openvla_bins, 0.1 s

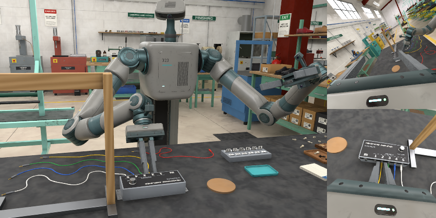R -42 206 894, 17 87 -47, -97 5 -25, 15. L 409 -98 972, -82 19 -55, -51 22 83, 128. Camera 439, 2 -97 -23

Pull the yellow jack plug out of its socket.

128 128 128 128 128 128 0 128 128 128 128 128 128 255
